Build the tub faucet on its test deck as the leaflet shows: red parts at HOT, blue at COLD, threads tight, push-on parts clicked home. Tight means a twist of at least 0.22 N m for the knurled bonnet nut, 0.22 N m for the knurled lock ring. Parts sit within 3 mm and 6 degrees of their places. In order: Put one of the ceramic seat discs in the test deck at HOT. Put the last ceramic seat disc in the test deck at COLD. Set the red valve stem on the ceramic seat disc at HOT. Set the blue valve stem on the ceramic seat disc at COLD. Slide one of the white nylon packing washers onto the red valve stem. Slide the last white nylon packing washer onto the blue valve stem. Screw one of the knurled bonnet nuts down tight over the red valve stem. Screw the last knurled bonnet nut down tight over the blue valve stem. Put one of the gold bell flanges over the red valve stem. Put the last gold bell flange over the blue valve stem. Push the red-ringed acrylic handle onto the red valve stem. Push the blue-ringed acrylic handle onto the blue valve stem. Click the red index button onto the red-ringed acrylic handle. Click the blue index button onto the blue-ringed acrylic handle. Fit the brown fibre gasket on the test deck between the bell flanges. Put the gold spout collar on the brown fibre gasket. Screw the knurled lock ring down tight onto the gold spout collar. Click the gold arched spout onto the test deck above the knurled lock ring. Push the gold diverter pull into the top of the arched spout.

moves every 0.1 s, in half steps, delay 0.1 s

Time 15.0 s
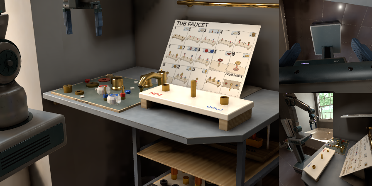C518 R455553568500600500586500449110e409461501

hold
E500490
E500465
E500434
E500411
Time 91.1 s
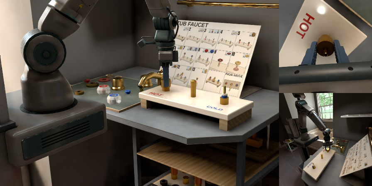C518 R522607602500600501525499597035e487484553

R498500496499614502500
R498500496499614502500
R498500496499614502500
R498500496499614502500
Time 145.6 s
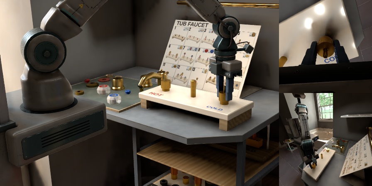C518 R566608558501600500539500408035e498494551

R496502499502598501500
R497502500502614501500
R497502500502616501500
R497502500502616501500
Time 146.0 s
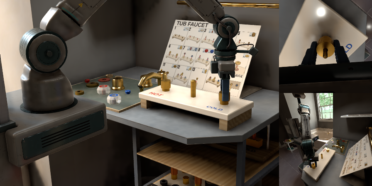C518 R566608558501600500472500404035e496495558

R497502500502618501500
R497502500502618501500
R497502500502618501500e491520544
R497502500502616501500
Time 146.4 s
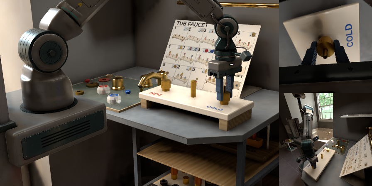C518 R566608558500600500410500456035e495498566

R497502500502616501500
R497502500500616500500
R497502500499618502500
R497502500500618503500
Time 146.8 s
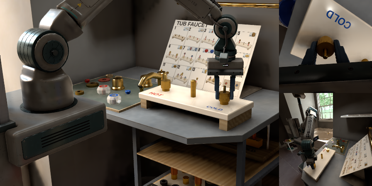C518 R566608558500600500407500536035e493503574

R499502502502610501500
R500500500500500500500
hold
hold
